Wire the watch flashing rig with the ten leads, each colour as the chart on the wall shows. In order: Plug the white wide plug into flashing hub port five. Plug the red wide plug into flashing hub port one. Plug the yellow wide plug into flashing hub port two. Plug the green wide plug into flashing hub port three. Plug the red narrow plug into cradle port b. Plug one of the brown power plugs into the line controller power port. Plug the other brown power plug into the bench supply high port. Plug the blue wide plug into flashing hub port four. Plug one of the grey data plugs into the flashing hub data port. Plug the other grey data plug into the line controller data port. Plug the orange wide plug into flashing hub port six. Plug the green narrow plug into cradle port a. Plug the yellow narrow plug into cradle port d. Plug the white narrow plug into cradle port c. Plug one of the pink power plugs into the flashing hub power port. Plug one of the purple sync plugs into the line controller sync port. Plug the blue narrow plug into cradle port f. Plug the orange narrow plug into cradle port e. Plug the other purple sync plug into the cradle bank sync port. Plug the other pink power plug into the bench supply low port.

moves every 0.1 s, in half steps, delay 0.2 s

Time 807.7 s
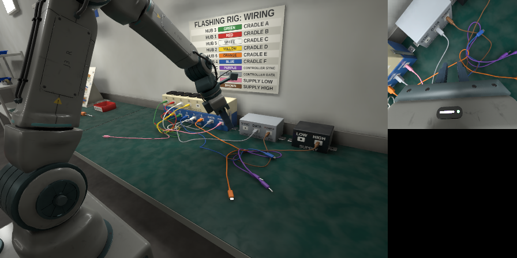C524 R527575414541591504508501400023e452472359

R528510400499570502500
R527510402499570502500
R527510402497570501500
R525508401498570499500
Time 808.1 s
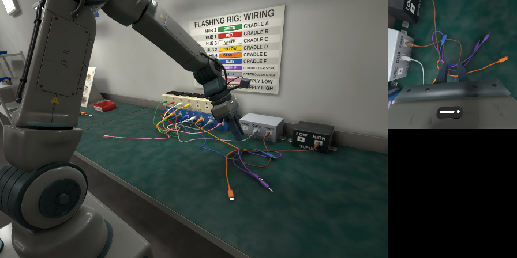C524 R533577393538591483459500409023e452472360

R524510403500568500500
R522516408500566500500
R521524415500560500500e539518506
R518540431498542499500
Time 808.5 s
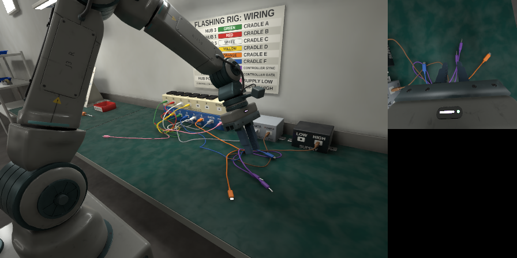C524 R538579374526591467421500438023e456475362

R514548447500524500500
R508546470500510500500
R502534487
R501520498
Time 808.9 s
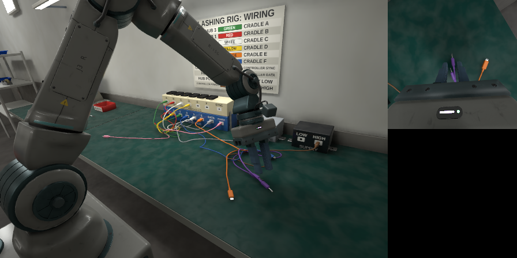C524 R541587361516591461408500461023e463479364

R499512502
hold
hold
hold
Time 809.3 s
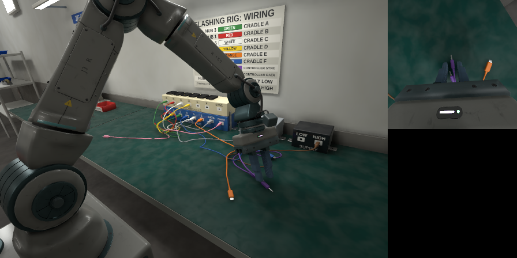C524 R541591360516591461408500462023e466481365

hold
R501502498504498502500
R501506498509494504500
R502510496513492506500
R500510500513492506500
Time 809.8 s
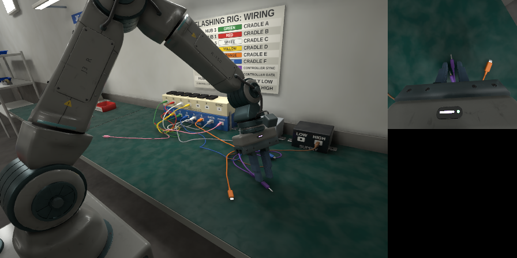C524 R541591360516591463408500461023e466481365

R499510497511492505500
R500510500511494505500
R501510498507496503500
R500512500
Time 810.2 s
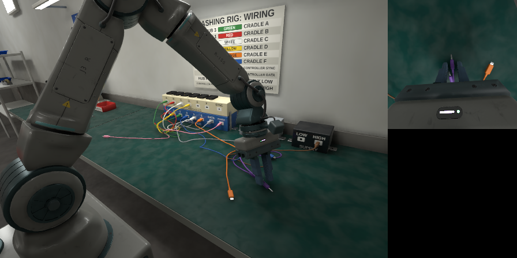C524 R541594360514595471410500456023e468479361

R498512499
R500512500
R500512500
R500512500
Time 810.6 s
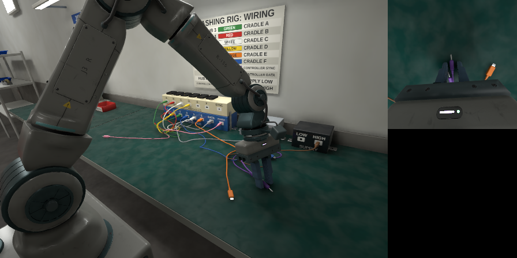C524 R541596360514596474411500455023e469480359

R500500500
hold
hold
hold
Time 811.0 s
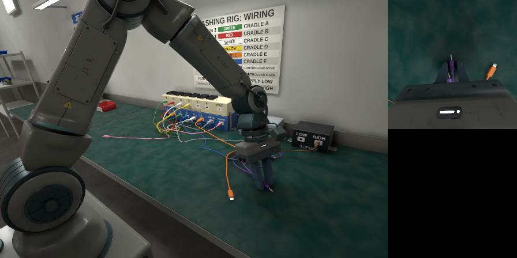C524 R541596360513596474411500455023e470480360

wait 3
R500500500500500500497
hold
R500500500500500500497
hold
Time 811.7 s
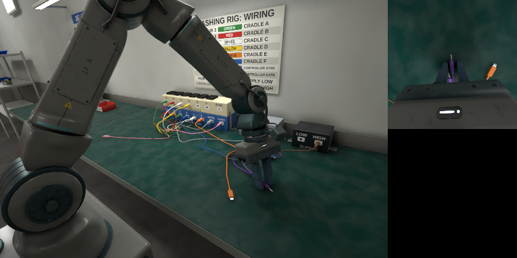C524 R541596360513596474411500455020e470480360

R500500500500500500497
hold
R500500500500500500497
hold
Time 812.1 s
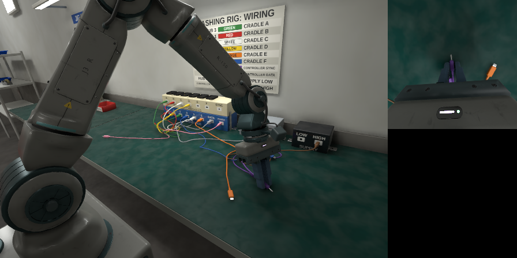C524 R541596360513596474411500455014e470480360

R500500500500500500497
hold
hold
hold
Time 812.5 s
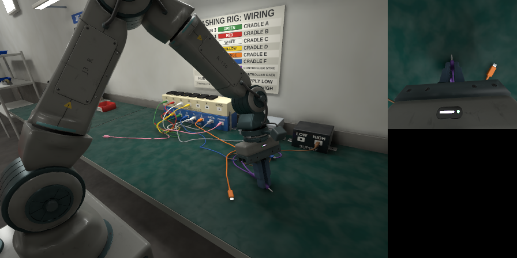C524 R541596360513596474411500455009e470480360

R500474500500500500495
R499444502500498500495
R498422508500486500500
R496422518498470499500
R492430534496452498500
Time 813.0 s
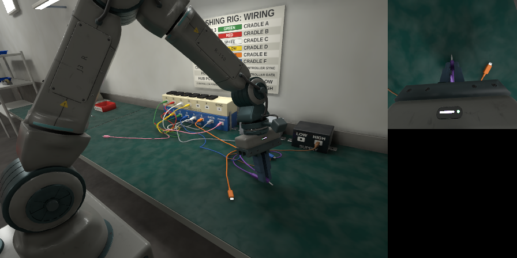C524 R541589360514596474411500454009e467478358

R488440548497440496500
R484456561497432496500
R481472571495430496500
R480486579495430496500
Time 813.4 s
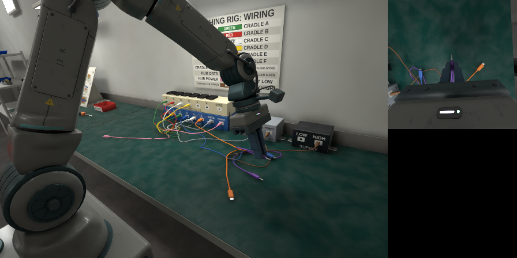C524 R539576367524595479433500426009e459471352

R476494582498430495500
R477498580500430496500
R476500582500430496500
R480504584500430496500
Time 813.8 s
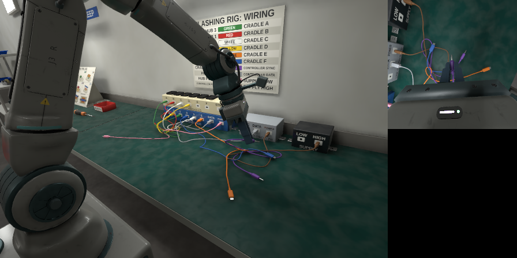C524 R535573383534594491476500403009e453469349

R482508584503430495500
R487512583503430495500
R491516582503430495500
R500522582502430496500
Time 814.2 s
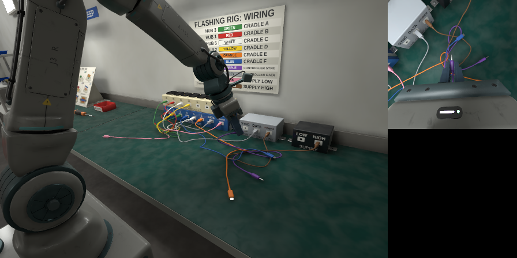C524 R531574400537592509524500403009e453469348

R508528579504432497500
R518534573504440497500
R526540566504454497500
R530542561503474499500
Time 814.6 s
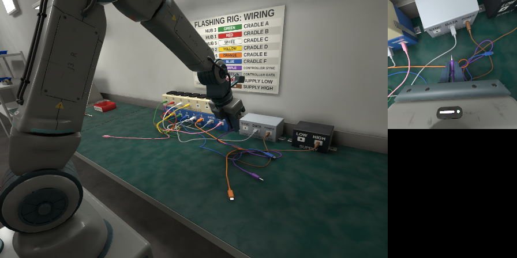C524 R532579416531591527566500425009e462472349

R532542558503490499500
R526534543
R517524528
R511510514
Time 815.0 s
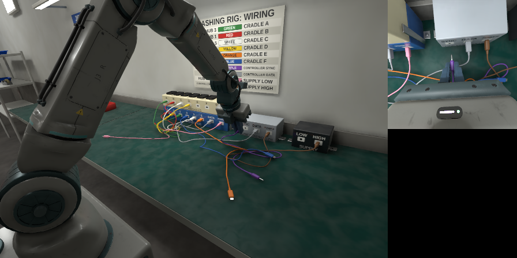C524 R538588428526591533578500437009e475480354

R505504507
hold
hold
R504498506
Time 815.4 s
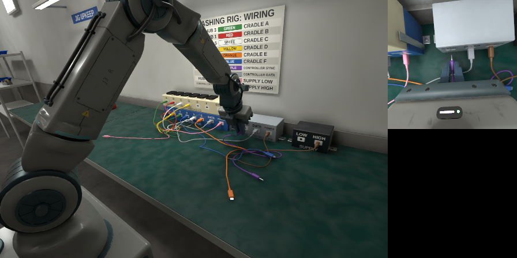C524 R540590431527590533577500437009e478484358

R508498511
R511500514
R511500514500498500500
R509500513
R508498511
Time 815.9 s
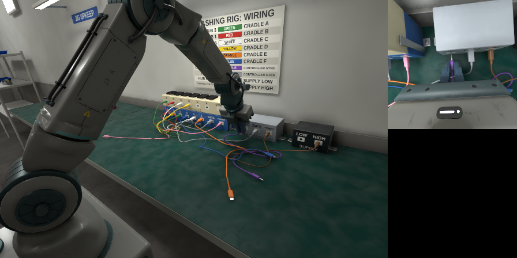C524 R541590433527590533577500437009e478485359

R507500508
hold
hold
hold
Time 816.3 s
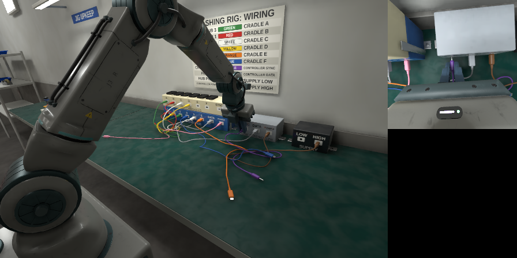C524 R542590435526591533578500438009e480486360

R506500505
R512500512
R515500519
R520500523504502497500
R519500520
